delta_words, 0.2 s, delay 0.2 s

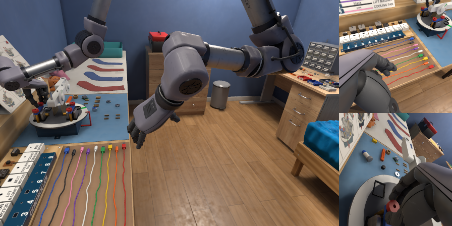R -569 427 860, 10 99 6, 15 -8 99, 20, tips 14 28 124, 22 63 126, 5 64 126, -12 43 55, -28 40 51. L -22 300 498, 22 81 55, 94 -32 9, 96, tips 15 12 123, 26 -105 124, 5 -106 125, -16 -106 122, -40 -102 103. Base. Camera 568, 2 46 89, 100 -5 0

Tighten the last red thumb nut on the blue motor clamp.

R right 1 up 1 tipaway 0 open 10t500494500i501508500m500505499r500499503l500499503 L right 1 tipaway 0 B500500500
